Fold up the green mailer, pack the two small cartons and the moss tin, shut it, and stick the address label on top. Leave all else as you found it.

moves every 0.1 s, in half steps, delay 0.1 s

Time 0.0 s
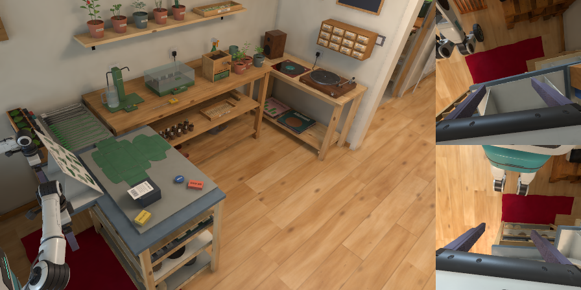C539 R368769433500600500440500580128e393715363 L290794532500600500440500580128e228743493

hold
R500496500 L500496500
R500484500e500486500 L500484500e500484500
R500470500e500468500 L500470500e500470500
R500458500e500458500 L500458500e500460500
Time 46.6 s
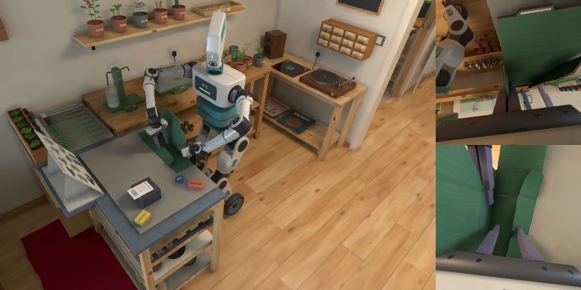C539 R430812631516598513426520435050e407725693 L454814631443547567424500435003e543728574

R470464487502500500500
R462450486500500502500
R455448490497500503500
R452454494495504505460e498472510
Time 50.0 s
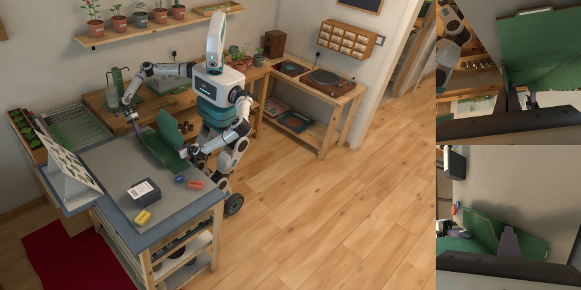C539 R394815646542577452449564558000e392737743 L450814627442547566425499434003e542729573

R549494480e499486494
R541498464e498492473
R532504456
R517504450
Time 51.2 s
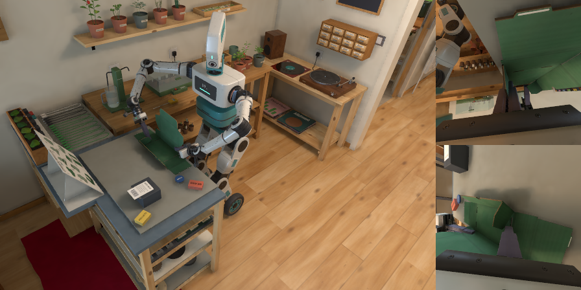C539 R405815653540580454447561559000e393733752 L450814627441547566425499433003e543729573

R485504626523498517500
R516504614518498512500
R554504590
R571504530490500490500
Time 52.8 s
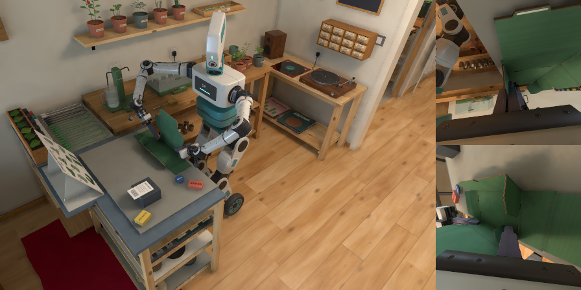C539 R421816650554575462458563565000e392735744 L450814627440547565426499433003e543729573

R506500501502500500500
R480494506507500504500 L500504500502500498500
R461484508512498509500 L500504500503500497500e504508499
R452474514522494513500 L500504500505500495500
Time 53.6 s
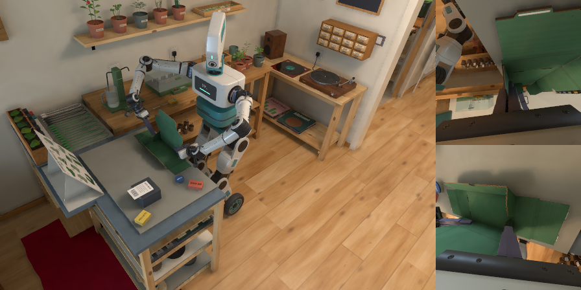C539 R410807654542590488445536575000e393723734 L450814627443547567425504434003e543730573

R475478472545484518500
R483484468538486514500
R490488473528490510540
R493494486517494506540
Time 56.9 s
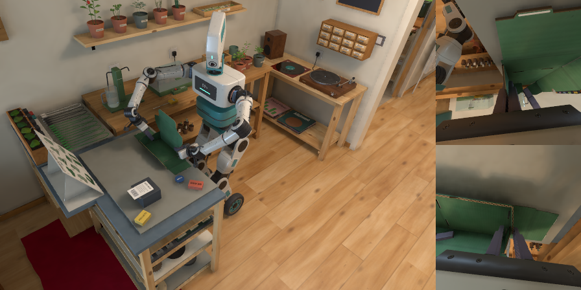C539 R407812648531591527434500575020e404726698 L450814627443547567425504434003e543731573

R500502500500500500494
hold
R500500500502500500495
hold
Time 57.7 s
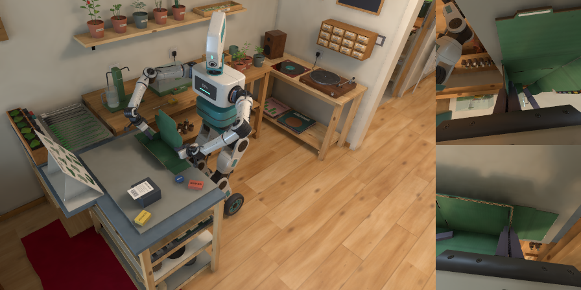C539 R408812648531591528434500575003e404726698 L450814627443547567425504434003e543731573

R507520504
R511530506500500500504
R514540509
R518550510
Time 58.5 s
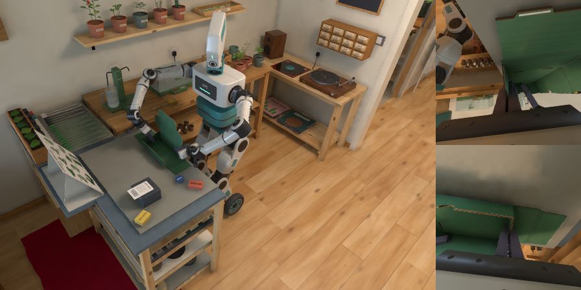C539 R410819650531591528434500575003e403728699 L450814627443547567425504434003e543731573

R505530505
R503526505
R503522505
hold
hold
L500504500500500498527
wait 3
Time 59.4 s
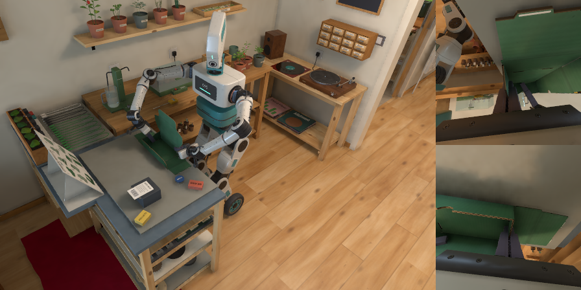C539 R410819650531591527434500575002e403729699 L450814627443547567425504434003e543731573

hold
hold
hold
hold
L508494490
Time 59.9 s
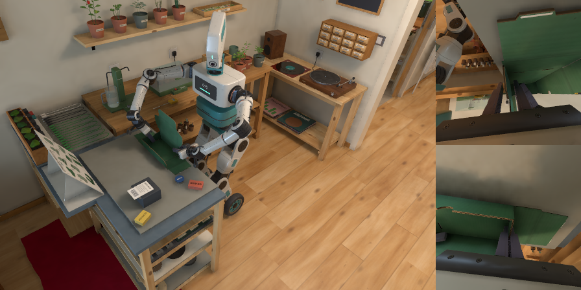C539 R410819650531591527434500575002e403729699 L450814627443547567425504434030e543731573

L525480471500500502500e548494496
L542462450499500504500e579498497
L557450435497500503500e604498502
L559452435490506506470e596498509
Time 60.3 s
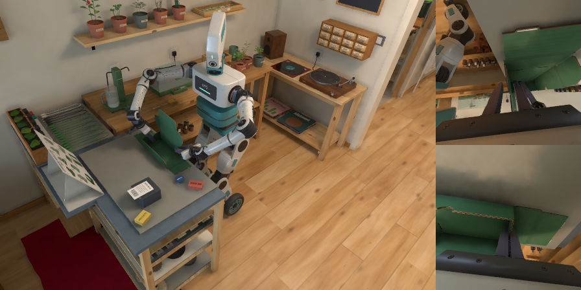C539 R410819650531591527434500575002e403729699 L457808619442546567425502433030e559730573

Re503506497 L554466448483516513500e574504510
L541484470471526518500e551512509
L529500488462536524500
L522512503455542529500
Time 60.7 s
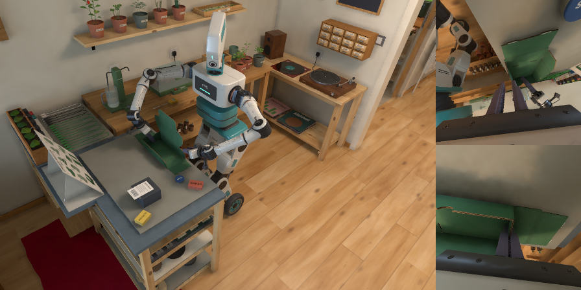C539 R410819650531591527434500575002e403728699 L468801610444551566419486443009e570731575

L517512506452542531500
L518512504455542529500
L518514502455542527500
L515516505455542529500
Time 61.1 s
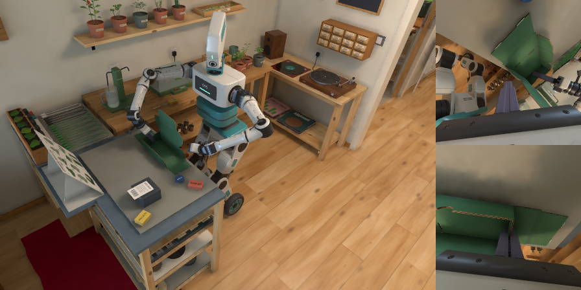C539 R410819650531591527434500575002e403728699 L473804611453562562414453481000e572730576

L507520508455544529500
L493530513457544529500
L475540519461544530500
L469542522465540527500e453502490
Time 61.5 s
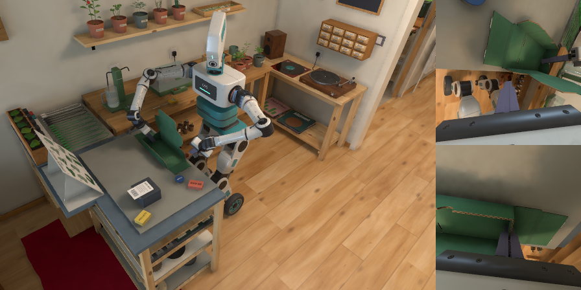C539 R410819650531591527434500575002e403728699 L474808613457573554428437528000e572730576

L473534519473530521500e463496492
L483522511482518515500
hold
hold
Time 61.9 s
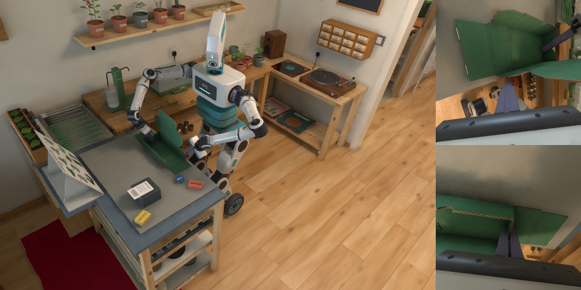C539 R410819650531591527434500575002e403728699 L469816617457576548449436557000e564730574

hold
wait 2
L496502499
L493502496
L475502484500502498500
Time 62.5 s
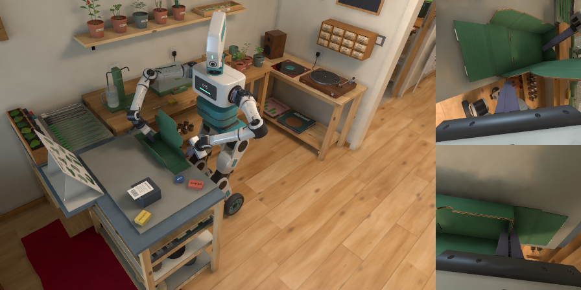C539 R410819650531591527434500575002e403728699 L469816617457576548450435557000e564730574

L455502472
L443502471503500497500
L442500477506498493500
L439500491508498490500
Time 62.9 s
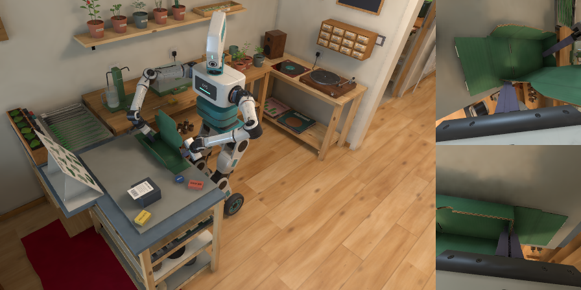C539 R410819650531591527434500575002e403728699 L459816612459577550448436557000e552732573

L439502509511500486500
L447502529511500486500
L460502544511498486500
L476502552508498492500
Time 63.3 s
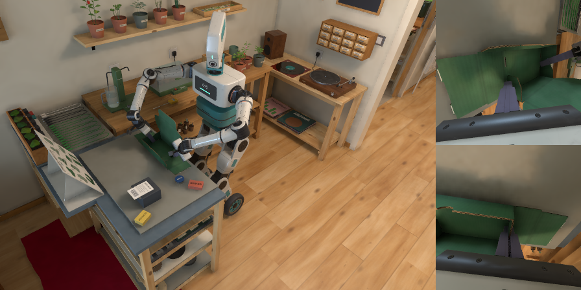C539 R410819650531591527434500575002e403728699 L449816614466576555443437552000e540734574

L493502552
L499502533
L499500506
L500500471494500507500
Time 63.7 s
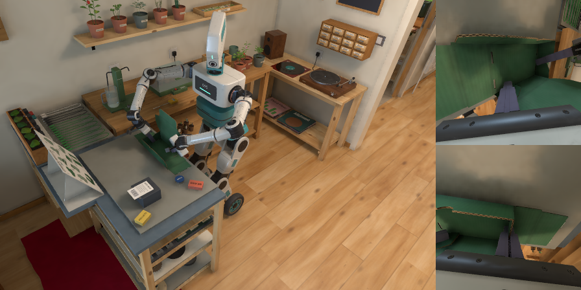C539 R410819650531591527434500575002e403728699 L446816624468575558440437549000e534734575

L501500439486500515500e530490494
L504500407478500516500
L508500387476500509500
L516500381476502497500
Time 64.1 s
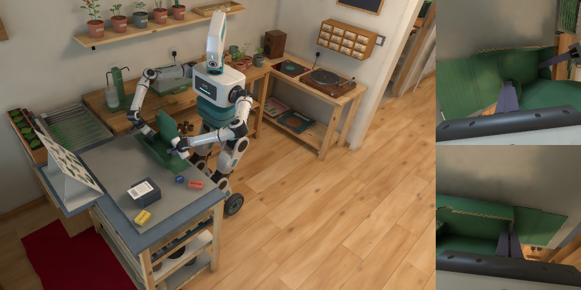C539 R410819650531591527434500575002e403728699 L446816612462578550446437556000e540732574

L515502383477502485500
L487504393483500484500
L452504410492500492500
L425504451507500506500
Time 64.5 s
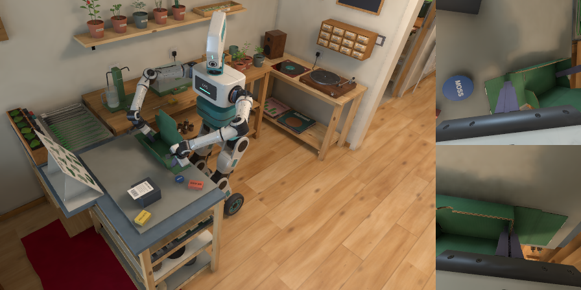C539 R410819650531591527434500575002e403728699 L448815586467587538443450565000e538729574

L415506496519498516500
L447510529519498516500
L486508546513500513500
L516504549508500508500
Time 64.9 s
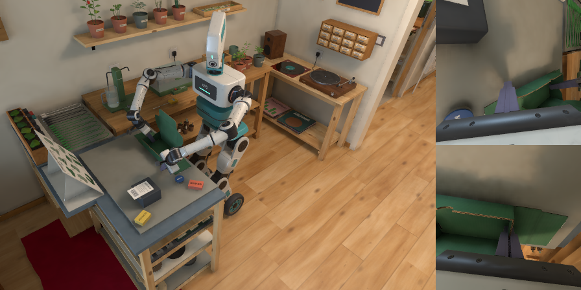C539 R410819650531591527434500575002e403728699 L434816583461580546447440560000e527738577

L531502548
L528498549e537478490
L521498556
L506498557
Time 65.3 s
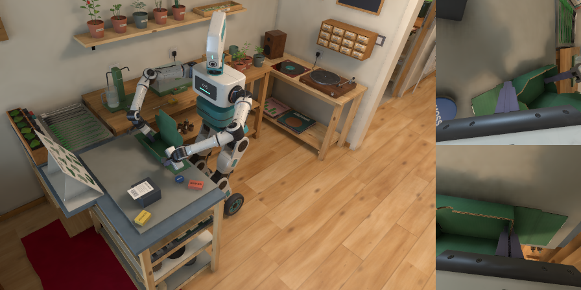C539 R410819650531591527434500575002e403728699 L439816593458577548449436558000e536737574

L488498555
L471500549
L458500540
L452504524
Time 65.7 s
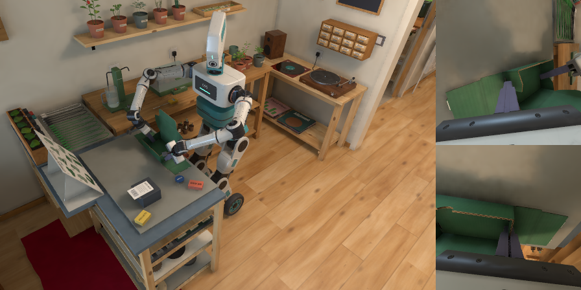C539 R410819650531591527434500575002e403728699 L437816605458577548449436558000e534734575

L450506512
L469504503
L494502499
L526498491
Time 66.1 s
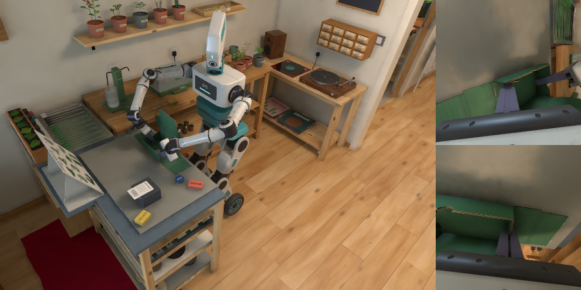C539 R410819650531591527434500575002e403728699 L428816609459577549449436558000e526736577

L556496488
L584494473502500502500
L598494456503500503500
L596496437507500506500
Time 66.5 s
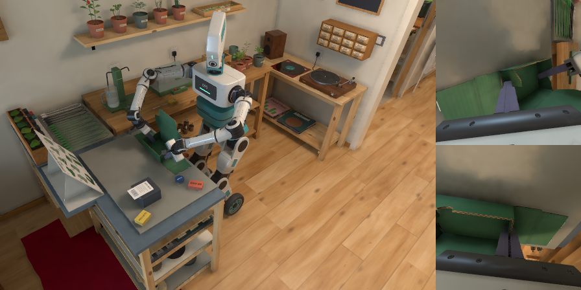C539 R410819650531591527434500575002e403728699 L443815605457576549450435557000e544734573

L588500425511500506500
L590508427511502506500e581518503
L591514438510502508500e574514508
L579516456510500508500
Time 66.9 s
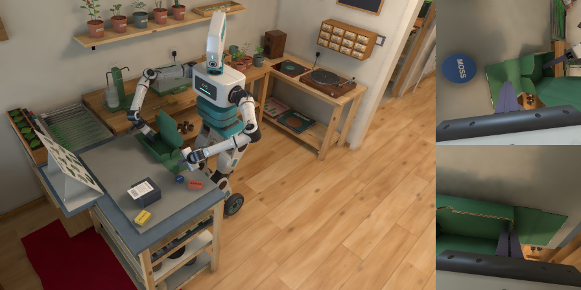C539 R410819650531591527434500575002e403728699 L461815591453571553453430553000e559737573

L562516471507500506500
L534512485
L510504494502500498500
hold
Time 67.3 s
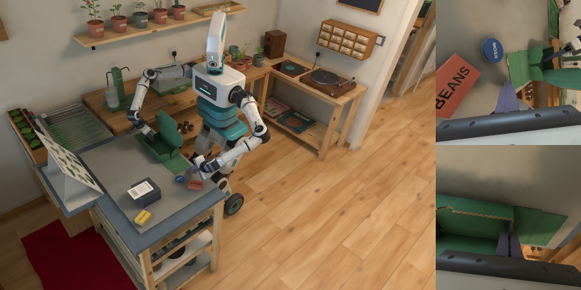C539 R410819650531591527434500575002e403728699 L475818584450566556457425549000e570740575

hold
hold
L498502500
L498504500
L496504499
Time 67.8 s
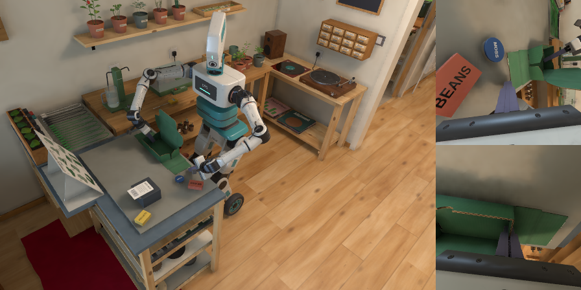C539 R410819650531591527434500575002e403728699 L475818584450566557456425549000e569740575

hold
hold
hold
R502522502495500493500
R502520502490500490500
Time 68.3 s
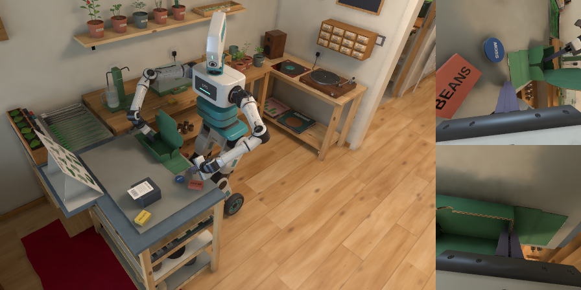C539 R410819650531591527434500575002e403728699 L475818584450566557456425549000e569740575

R503520503487500487500
R503520503487500487500 L496502501
L479502514502500502500
L459502528
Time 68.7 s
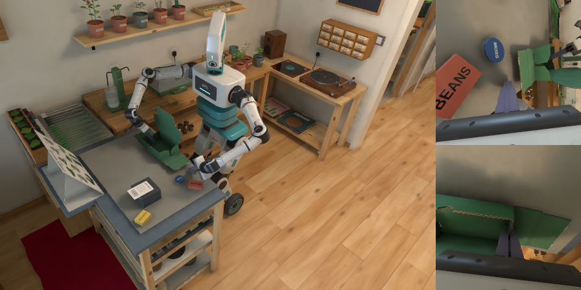C539 R410819650538590519434512574002e400729704 L475818585450566557456425549000e569740575

R504520501498500498500 L450502534503500503500
L448498534503500503539
R503520503502500500500 L462480522505500503500
R503522503507500504500 L476464509507500506540
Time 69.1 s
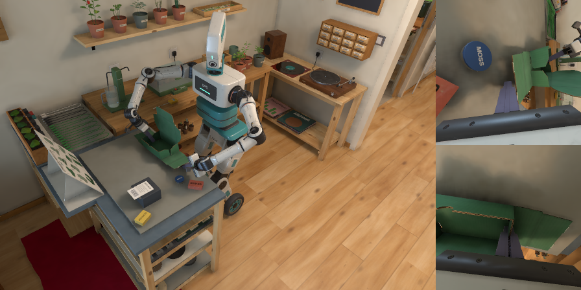C539 R410819650539590518434514574002e400729705 L465818591449563558458423547000e563742574

R503522503511500506500 L471462510507500508540
R503522503510500508500 L464470517507500506540
R502522500508500508500 L457472527507500506531
R502522502507498506500 L461478526
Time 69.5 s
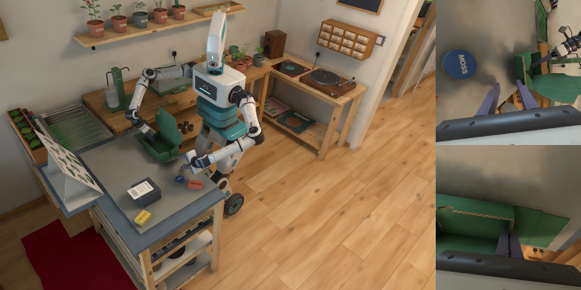C539 R410819650535591524434505575003e402729701 L459810594446558561462418543054e561742574

R502522502505498505500 L464480523502498502500
L466484525e478488497
L466488532
L470492532500500500492
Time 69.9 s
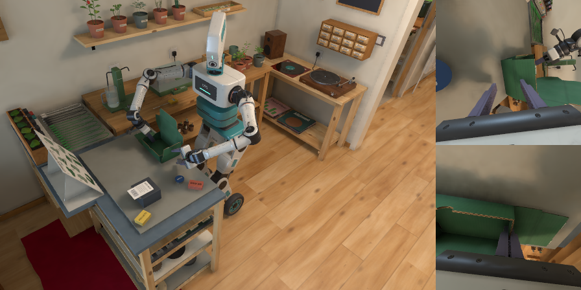C539 R410819650532591527434501575002e403728699 L452806600445556562463417542066e556740573

L476496527
L479498522500500498486
L479498522
L479502522497500497495
